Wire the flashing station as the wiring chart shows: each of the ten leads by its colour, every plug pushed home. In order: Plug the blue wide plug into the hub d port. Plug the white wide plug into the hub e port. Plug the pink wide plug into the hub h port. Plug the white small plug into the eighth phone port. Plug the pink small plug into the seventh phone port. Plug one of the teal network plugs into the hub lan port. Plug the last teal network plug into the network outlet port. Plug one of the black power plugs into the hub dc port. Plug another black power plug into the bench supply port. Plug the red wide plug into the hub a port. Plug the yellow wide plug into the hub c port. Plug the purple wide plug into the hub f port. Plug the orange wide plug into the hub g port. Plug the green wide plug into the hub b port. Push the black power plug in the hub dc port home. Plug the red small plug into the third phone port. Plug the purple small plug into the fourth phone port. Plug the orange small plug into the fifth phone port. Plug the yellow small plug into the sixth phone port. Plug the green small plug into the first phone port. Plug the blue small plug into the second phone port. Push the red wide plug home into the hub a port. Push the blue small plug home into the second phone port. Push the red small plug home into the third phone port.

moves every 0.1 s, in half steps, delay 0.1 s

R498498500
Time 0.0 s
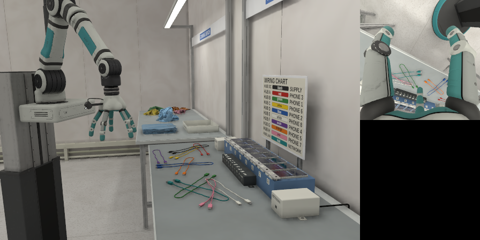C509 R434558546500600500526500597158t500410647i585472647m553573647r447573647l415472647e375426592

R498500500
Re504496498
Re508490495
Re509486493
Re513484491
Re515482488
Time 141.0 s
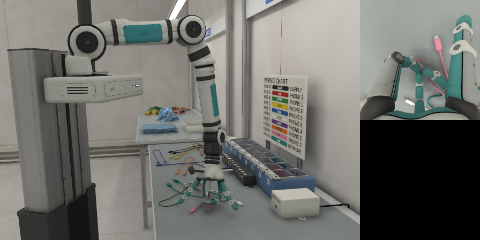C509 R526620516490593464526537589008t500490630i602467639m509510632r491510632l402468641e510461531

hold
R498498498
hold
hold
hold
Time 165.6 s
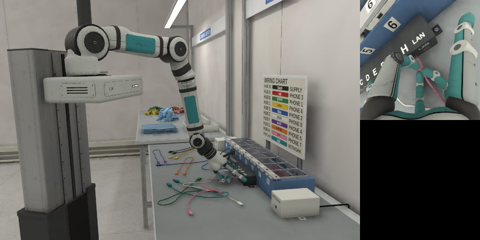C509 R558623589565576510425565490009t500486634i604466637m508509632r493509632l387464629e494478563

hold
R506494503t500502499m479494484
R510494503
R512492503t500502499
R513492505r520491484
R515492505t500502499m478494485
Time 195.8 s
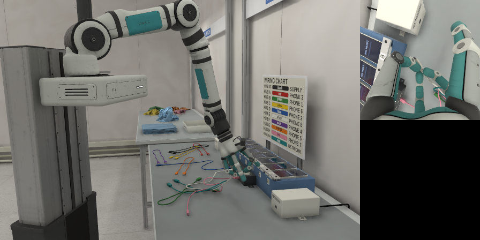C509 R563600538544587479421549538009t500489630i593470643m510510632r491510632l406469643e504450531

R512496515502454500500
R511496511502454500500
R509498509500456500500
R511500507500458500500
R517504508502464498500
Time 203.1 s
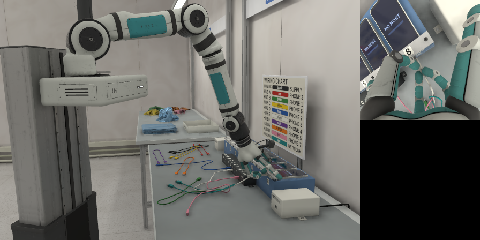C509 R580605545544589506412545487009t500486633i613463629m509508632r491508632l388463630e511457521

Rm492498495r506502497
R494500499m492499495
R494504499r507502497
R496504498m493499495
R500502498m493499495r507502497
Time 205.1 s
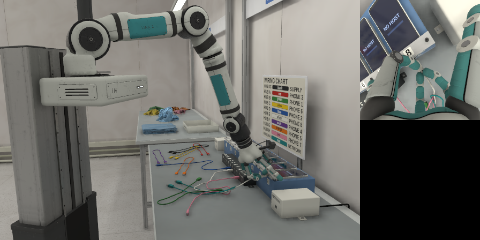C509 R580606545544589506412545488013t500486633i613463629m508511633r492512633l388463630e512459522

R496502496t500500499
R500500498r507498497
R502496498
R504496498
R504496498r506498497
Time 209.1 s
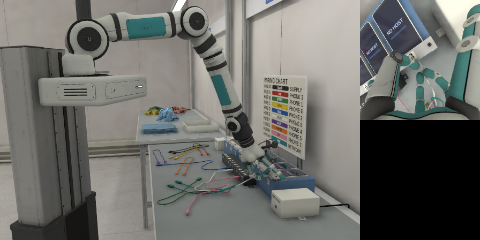C509 R583605545545589506412545488014t500485633i613463629m509512633r491513633l388463630e512460521

R496494496t500491500m500499492r500499493
R500490498m501503496r499503496
R500488498m502505498r499504498
R498486496m503506503r498505501
R496480496m504508507r496508506
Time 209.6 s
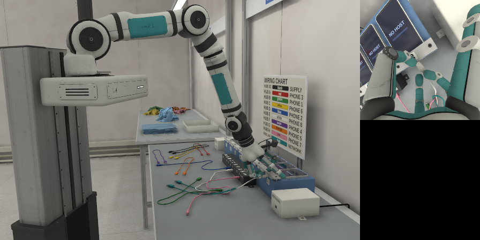C509 R583604545546588506412547488022t500475633i613463629m511512625r489512625l388463630e512458521

R494474497m503507507r496507507
R483470496
R476468496m501502502
R469468495
R469472493
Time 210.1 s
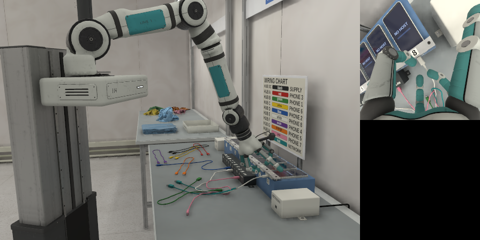C509 R580597545546588507413547488033t500475633i613463629m514520632r485520633l388463630e510451521

R481484494
R492496497
hold
hold
R506514499499500494500t500502500m499499501r501499500
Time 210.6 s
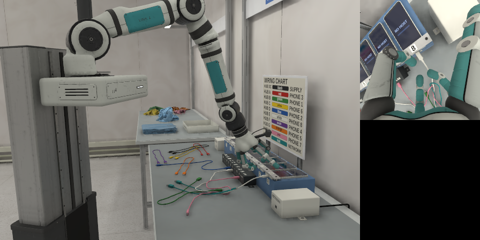C509 R577594545546588507412547488033t500475633i613463629m514520632r485520633l388463630e508447521

R514530501501500488500t500503498m499499499r502499499l500500501
R516536500503498488500t500502500m500499500r501499500l499500500
R514532501503498490500m500499500
R508528501501500494500
R502522500
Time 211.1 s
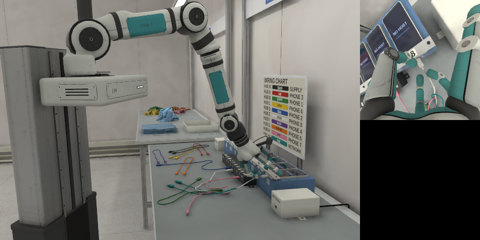C509 R582603545554584508417554488030t500477633i613463629m514519633r486519633l388463629e511457522

R500512498
hold
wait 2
Rt500504500m498497500r502497500
Rt500505500m497496500r503496500
Rt500505500m497496500r503496500
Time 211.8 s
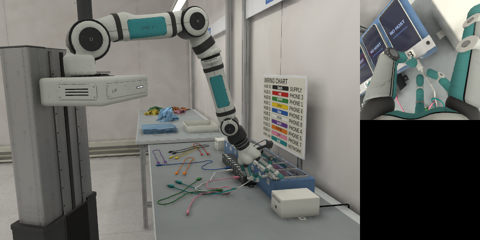C509 R582605545554584508417555488029t500478633i613463629m514518633r487518633l387463629e511459522

Rt500505500m497496500r503496500
Rt500504500m497496500r503496500
Rt500502499i499501501m498498499r501498499l502501502
Rt500501500i500500499m499499500r501499500l499500500
Rt500501499i500500499m499499499r501499499l500500501
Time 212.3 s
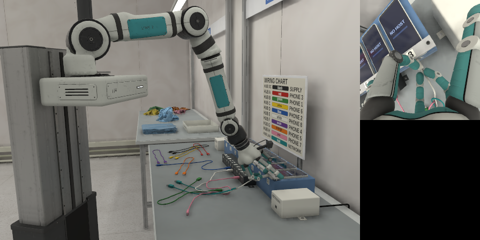C509 R582605545554584508417555488016t500485633i612463630m510513633r490513633l387463629e511459522

Rt500502499i497501503m498498499r502498499l504501503
Ri497501503l504501504
Rl506502505
Rt500499501i502499498m499499500r502499500l497499497
R498500498
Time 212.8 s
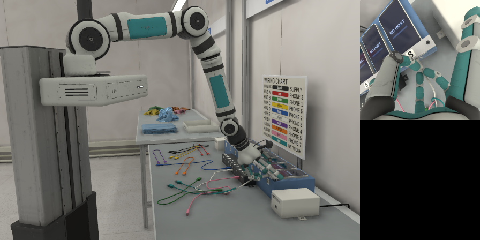C509 R582605545554584508417554488014t500487631i609465632m510512633r490512633l391464633e511459522

R500502498
R502502500m498500499r502499499
R506498499r502499499
R508494501m498500499r502499499
R512490501m498499499
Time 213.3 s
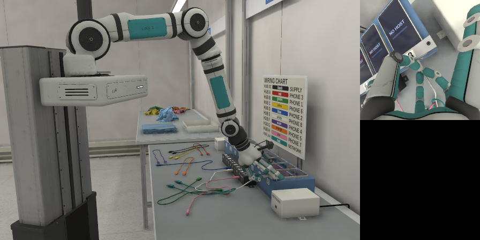C509 R583606545554584508417554488014t500486632i612463629m509512633r491512633l388463629e512460522

R514490501m497498498r503497498
R518490500
R518492500m497495497r503494496
R518494500m496493496
R516496500m496492496r503491495
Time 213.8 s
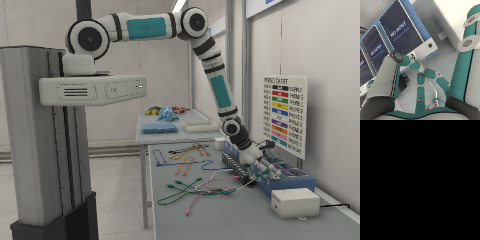C509 R584606546553585508416553488019t500486632i612463629m510517635r491517635l387463629e512460522

Rm496491495r504490494
Rm496490495r504489494
Rm496489494
Rm496489494r505488493
R512494501t500496500m499493494r502492493
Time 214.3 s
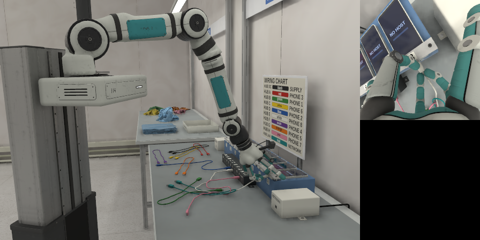C509 R584606546553585507416553488018t500486633i612463629m509515634r490515634l387463629e512461522

R502494498t500492500m501496494r500496494
R498494498t500490500m504500495r497500495
R498494498m504503497r497503497
R498492498m504505500r496505499
R498490498m503506503r497506503
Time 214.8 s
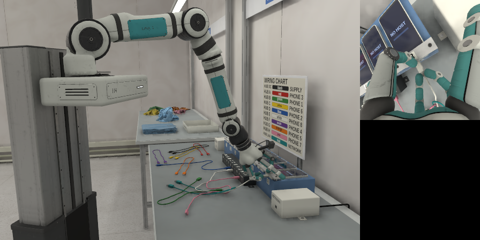C509 R584606546554584508417554488025t500476633i612463629m513514628r488514628l387463629e512460522

R498486498m501505504r498505504
R496478496m501504503r499504504
R489472495m500502502
R482468496
R476468496
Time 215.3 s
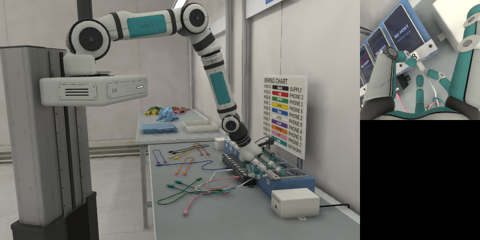C509 R583601545554584508417555488033t500475633i612463629m515520632r485520632l387463629e511456522

R471468495
R475476494
R488488497
hold
hold
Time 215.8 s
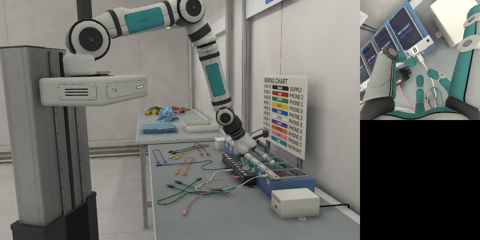C509 R578595545554584508417555488034t500475633i612463629m515520633r485520633l387463629e508448522

hold
R477502490500506500500t500501500m499499500r501499500
R452508481500514502500t500503498i498501502m498498498r502498498l502501502
R433508476500530504500t500501500i501500500m499499500r501500500l500500501
R425506473501548506500t500503499i498501502m498498499r502498499l502501502
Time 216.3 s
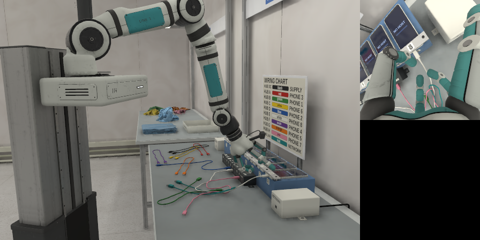C509 R573596543554584505416554493032t500476632i612463630m514519632r486519632l388463629e508447523

R423502473501556506500t500505498i496502504m498496498r502496498l505501504
R427500475501560508500t500500501i500500499m500500501r500499501l499500499
R429498475501564508500i503499497m501501501
R429498473503568508500t500497502
R427498473505568508500i503499498
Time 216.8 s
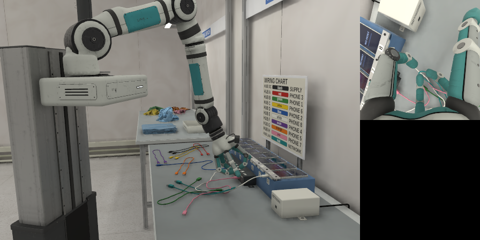C509 R553597535544587480421549538027t500478632i609465633m513517632r487517632l389464630e501444531

R425498473507568507500i504499496
R427498473507568507500i502499498
R429500473507568507500
R427500471507568505500r500501500
R427500471508568503500
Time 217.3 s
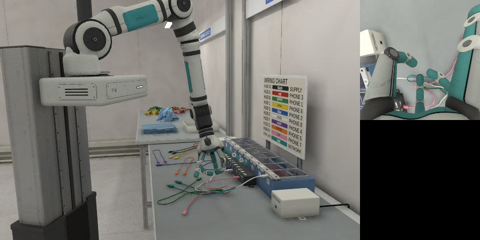C509 R533597528519591464458541581029t500477633i613463629m514518632r487518633l387464629e499442533

R427504471510566503500
R425514469508564503500
R431538471506552501500
R441562476504532500500
R454564482504516500500
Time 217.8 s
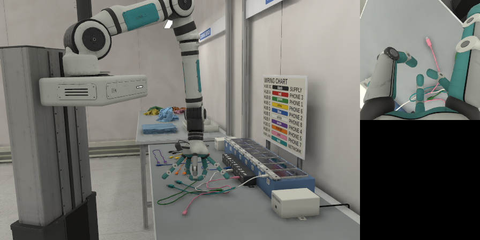C509 R511604519496594467514534593030t500477633i613463629m514518632r487519633l387464629e502446532

R467550487502510500500
R481528492
R492508497
hold
R498498498
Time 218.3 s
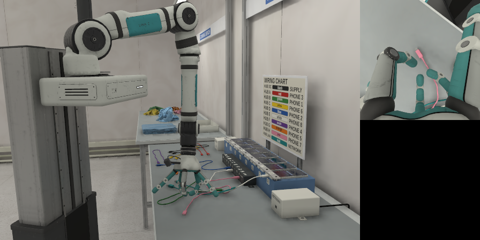C509 R505613517494594468520533592030t500477633i613463629m514518632r487519633l387464629e503453533

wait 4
R500500500
hold
R498498498
hold
R495504494
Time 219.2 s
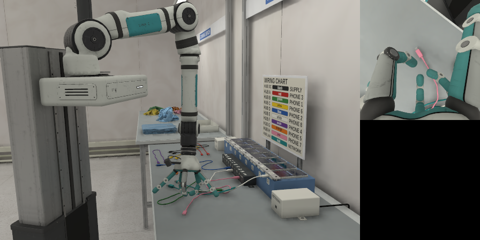C509 R505614517494594468520533592030t500477633i613463629m514518632r487519633l387464629e503453533

R493520487
R492532481
R492538479502502500500
R490538481
R493530489
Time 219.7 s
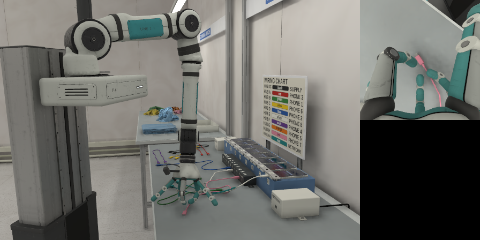C509 R504621514493595468520532592030t500477633i613463629m514518632r487519633l387464629e506459532

R497522494
R498520496
R498516498
hold
R498504498
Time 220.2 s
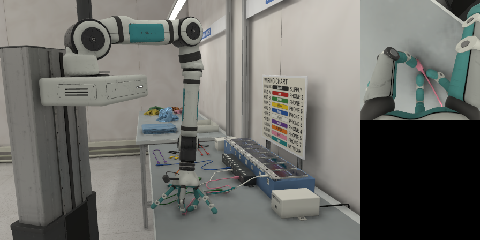C509 R503627513493595469520532593029t500477633i613463629m514517632r487518632l387464629e507466532

hold
R496502496498500500500m500502501
Rt500503500m498500501r501499501
R498504496t500507500m496497501r503496501
Rt500510500m494494501r505493501
Rt500505499m496496500r504496500
R495504494t500502498i499501501m497498498r502498498l502500502
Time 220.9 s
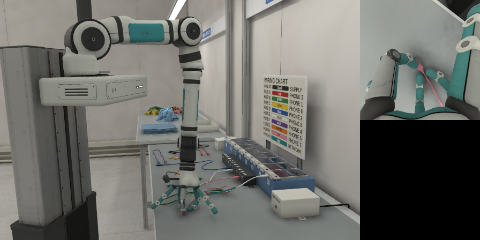C509 R503627513494595469520531593021t500483633i613463629m512515633r488515633l387464629e507466532

Rt500503498i496502504m497497498r503497498l505501505
Ri493502506l506502505
Rt500503499i494502505l506502505
Ri494502505r502499499l506502505
Ri494502505l506502505
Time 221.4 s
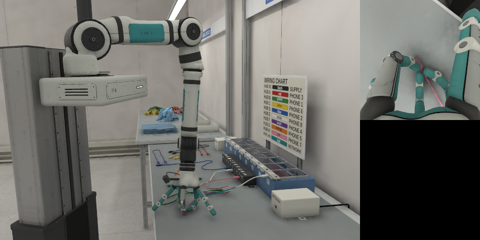C509 R503627513493595469520532593011t500488631i607465634m510511632r491511632l393465634e507466532

Ri494502505l506502505
Ri496501503
Ri499500500l502501501
Rl499500499
Ri500500499
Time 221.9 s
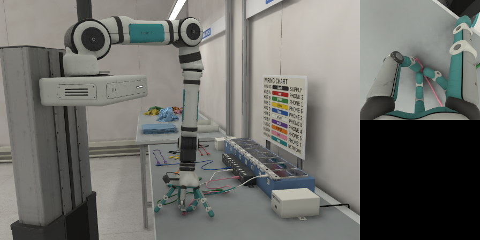C509 R503627513493595469520532593011t500488630i600467640m510511632r491510632l400467640e507466532

Ri496501502l502501501
Ri494502504l504501502
Ri494502504l504501503
Ri495502503l504501502
Ri498501501l504501502
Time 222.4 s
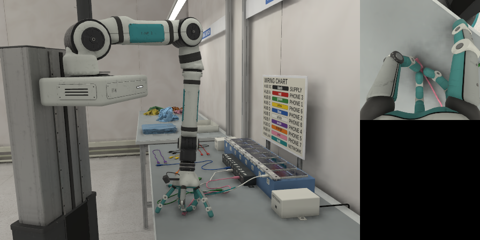C509 R503627513493595469521532593011t500488630i595469642m510511632r491510632l402468641e507466532

Ri499501500l501500500
Rl502501501
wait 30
R496504496
hold
hold
R497502494
hold
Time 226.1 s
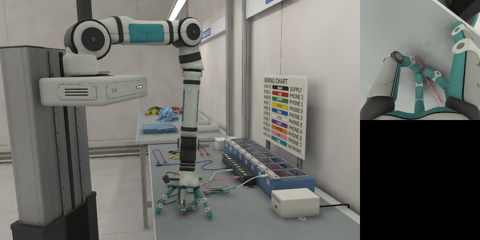C509 R503627513493595469521532593010t500488630i594470643m510510631r490510631l406470643e507466532

hold
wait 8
R495500494
R495494494
R498486496
R498476498
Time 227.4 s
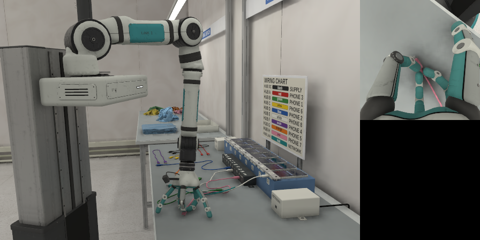C509 R503627513493595469520532592011t500488630i594470643m510511632r490510632l406470643e507466532

R498468498t500501500r503499499
R498462498m498499499r502499499
R496466498
R498482498r502499499
hold
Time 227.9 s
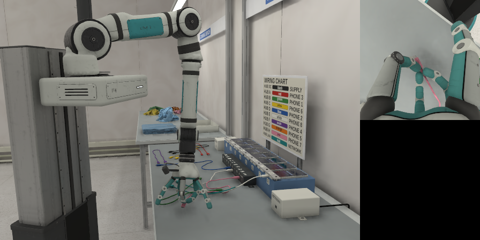C509 R503619513493595468520532592009t500489630i594470643m509510632r491510631l406470643e506458531

R498498498
Rm497499499
R500496500500496500500
R504494504498486500500
R507488509496476500500t500501500
R511484513496466500500
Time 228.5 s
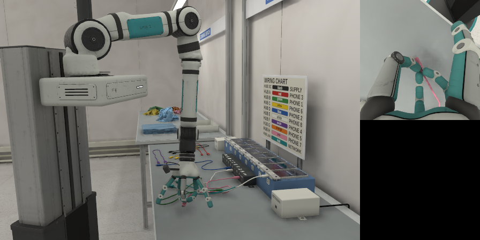C509 R504618513495594467516533593009t500489630i594470643m509510632r491510631l406470643e505457532

R514480515496458500500
R516480517494454499500r503499499
R516480517494454499500
R516478517494454499500
R516478517496454496500m497499499
